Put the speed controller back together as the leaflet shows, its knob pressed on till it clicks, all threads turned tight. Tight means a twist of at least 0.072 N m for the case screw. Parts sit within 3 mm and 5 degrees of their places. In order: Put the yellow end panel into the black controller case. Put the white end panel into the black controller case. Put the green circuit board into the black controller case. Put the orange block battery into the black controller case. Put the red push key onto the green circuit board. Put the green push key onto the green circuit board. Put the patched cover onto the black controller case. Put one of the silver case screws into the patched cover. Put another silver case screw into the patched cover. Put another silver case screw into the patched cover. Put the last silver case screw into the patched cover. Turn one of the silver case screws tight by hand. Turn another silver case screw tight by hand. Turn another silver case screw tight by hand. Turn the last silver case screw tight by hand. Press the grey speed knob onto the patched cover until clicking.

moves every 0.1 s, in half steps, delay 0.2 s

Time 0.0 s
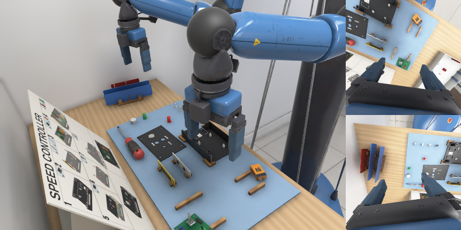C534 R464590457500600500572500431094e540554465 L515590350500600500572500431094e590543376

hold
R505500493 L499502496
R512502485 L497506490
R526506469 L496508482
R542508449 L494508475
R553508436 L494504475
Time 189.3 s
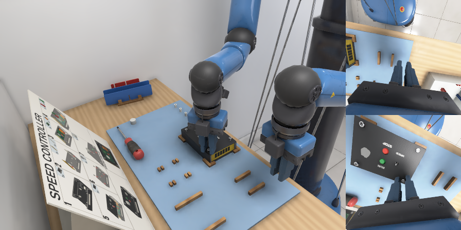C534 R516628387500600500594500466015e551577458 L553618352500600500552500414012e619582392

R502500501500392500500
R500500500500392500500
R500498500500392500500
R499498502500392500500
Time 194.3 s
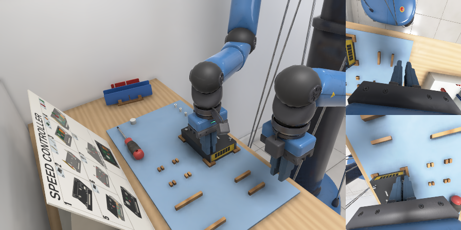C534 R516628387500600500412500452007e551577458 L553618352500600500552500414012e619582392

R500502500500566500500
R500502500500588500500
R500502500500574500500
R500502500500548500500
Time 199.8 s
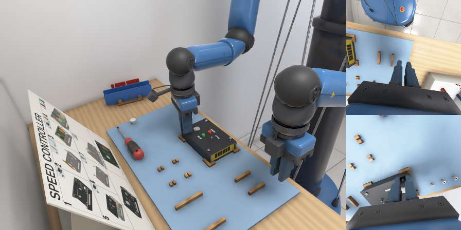C534 R501627412500600500467500594014e553580472 L553618352500600500552500414012e619582392

hold
hold
hold
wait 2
R500498500500516500500
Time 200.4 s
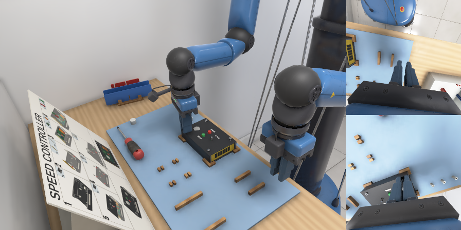C534 R501627412500600500467500594008e553580472 L553618352500600500552500414012e619582392

R500498500500542500497
R500498500500570500500
R500498500500592500500
R500498500500604500500
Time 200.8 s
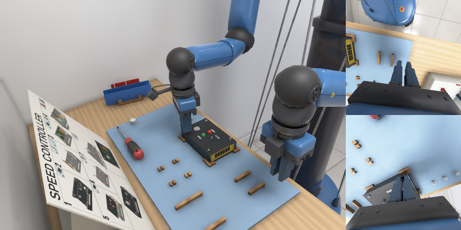C534 R501627412500600500481500598007e553580472 L553618352500600500552500414012e619582392

R500498500500608500500
R500498500500608500500
R500498500500608500500
R500498500500608500500
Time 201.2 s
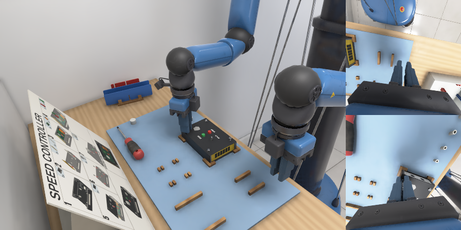C534 R501627412500600500554500584007e553580472 L553618352500600500552500414012e619582392

R500498500500608500500
R500498500500608500500
R500498500500608500500
R500500500500608500500
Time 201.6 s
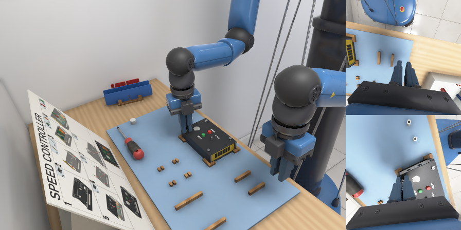C534 R501627412500600500599500517007e553580472 L553618352500600500552500414012e619582392

R499500502500608500500
R499498502500608500500
R500498500500610500500
R500498500500608500500
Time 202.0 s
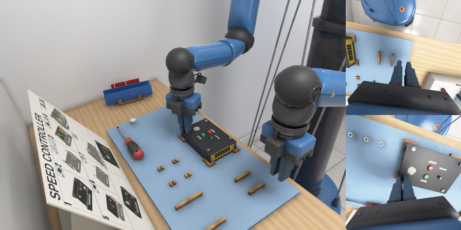C534 R501627412500600500585500447007e553580472 L553618352500600500552500414012e619582392

R500498500500608500500
R500498500500608500500
R500498500500608500500
R500498500500608500500
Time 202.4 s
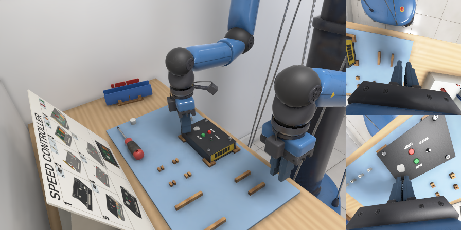C534 R501627412500600500507500400007e553580472 L553618352500600500552500414012e619582392

R500498500500608500500
R500498500500608500500
R500498500500608500500
R499498502502608501500
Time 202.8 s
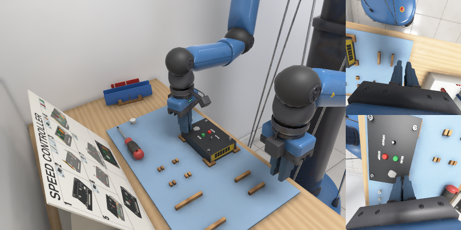C534 R501627412500600500431500427007e553580472 L553618352500600500552500414012e619582392

R497498501502608501500
R498498499500598500500
R498498499500582500500
R498498499500556500500
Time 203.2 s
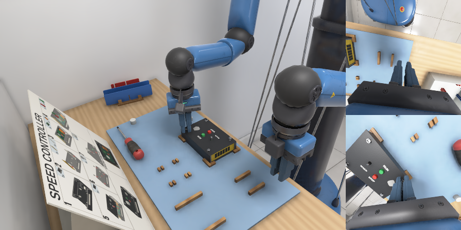C534 R501627412500600501400500502007e553580471 L553618352500600500552500414012e619582392

R497498501499524502500
hold
hold
R500500500500500500500
